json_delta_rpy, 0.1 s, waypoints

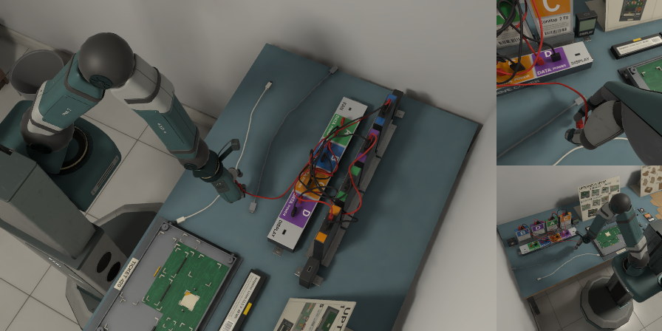R 246 -368 68, 62 4 -78, -62 -59 -53, 8, tips 15 30 124, 15 64 125, 6 44 74. Base. Camera -256 -774 1431, 36 27 -89, 47 -88 -7

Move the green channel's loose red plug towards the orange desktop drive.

{"arm": {"position": {"x": -0.7, "y": 2.2, "z": 16.8}, "rotation": {"roll": -4.9, "pitch": 3.5, "yaw": 11.3}, "thumb": {"thumb_x": 0.2, "thumb_y": -0.6, "thumb_z": 0.0}, "index": {"index_x": -0.1, "index_y": -0.2, "index_z": 0.0}, "middle": {"middle_x": -0.1, "middle_y": -0.1, "middle_z": -0.6}}}
